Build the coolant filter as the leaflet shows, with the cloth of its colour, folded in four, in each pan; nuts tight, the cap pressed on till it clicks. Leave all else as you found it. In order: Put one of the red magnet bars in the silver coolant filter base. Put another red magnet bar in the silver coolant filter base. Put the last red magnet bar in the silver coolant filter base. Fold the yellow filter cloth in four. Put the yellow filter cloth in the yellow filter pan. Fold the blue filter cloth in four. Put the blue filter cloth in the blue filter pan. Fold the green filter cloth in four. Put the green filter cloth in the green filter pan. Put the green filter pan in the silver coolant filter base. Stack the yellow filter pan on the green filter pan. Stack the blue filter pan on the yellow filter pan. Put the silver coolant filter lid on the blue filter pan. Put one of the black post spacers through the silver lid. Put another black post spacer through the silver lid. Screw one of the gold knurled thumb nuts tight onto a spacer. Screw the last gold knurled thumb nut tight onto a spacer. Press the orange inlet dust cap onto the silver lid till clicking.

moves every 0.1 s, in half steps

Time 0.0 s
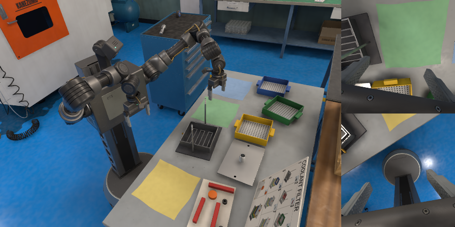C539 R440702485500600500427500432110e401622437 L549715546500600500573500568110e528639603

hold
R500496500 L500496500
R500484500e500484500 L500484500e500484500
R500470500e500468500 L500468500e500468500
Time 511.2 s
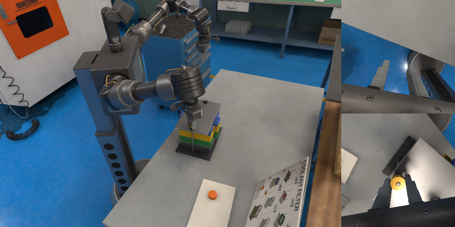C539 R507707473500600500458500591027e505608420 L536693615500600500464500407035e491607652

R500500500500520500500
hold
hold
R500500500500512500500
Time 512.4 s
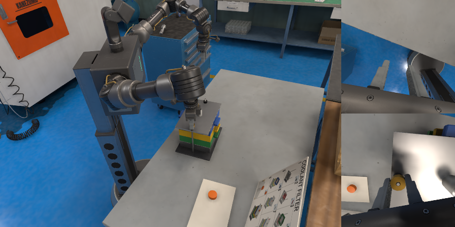C539 R507708473500600500509500600027e505608420 L536693615500600500464500407035e491607653

R500500500500512500500
R500500500500526500500
R500500500500542500500
R500500500500552500500e499494503
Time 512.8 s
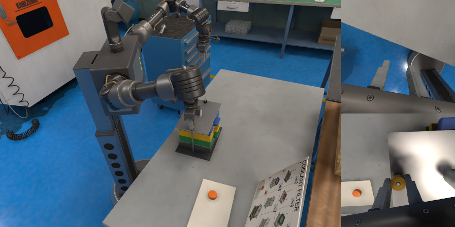C539 R507708473500600500526500597027e505609420 L536693615500600500464500407035e491607653

R500500500500548500500
R500500500500536500500
R500500500500518500500
hold
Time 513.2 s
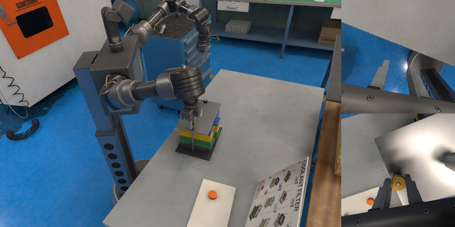C539 R507708473500600500550500587027e505608420 L536693615500600500464500407035e491607653

R500500500500502500500
hold
hold
R500500500500512500500
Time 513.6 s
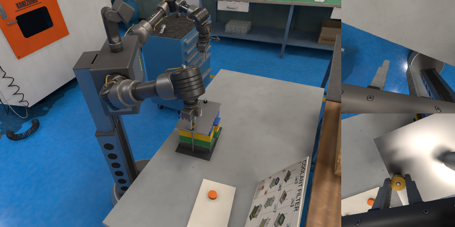C539 R507708473500600500550500586027e505608420 L536693615500600500464500407035e491607653

R500500500500526500500
R500500500500542500500
R500498500500552500500
R499498498500548500500
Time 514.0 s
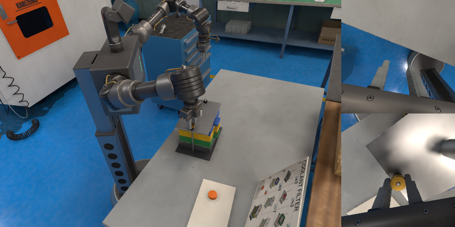C539 R507708473500600500572500570027e505608420 L536693615500600500464500407035e491607653

R499498498500534500500e497492503
R499498498500518500500
hold
R499498498500502500500
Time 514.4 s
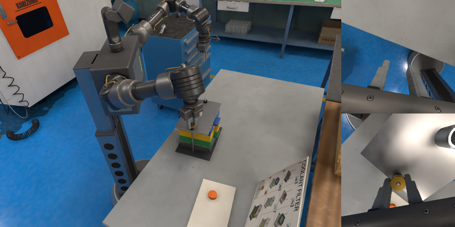C539 R507708473500600500582500558027e504607420 L536693615500600500464500407035e491607653

hold
hold
R499498498500512500500
R499498498500526500500
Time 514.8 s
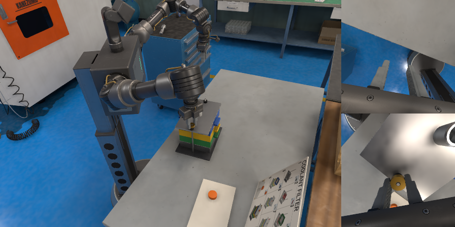C539 R507708473500600500584500555027e504607420 L536693615500600500464500407035e491607653

R499498498500542500500
R499498498500552500500
R499498498500548500500
R499498498500536500500
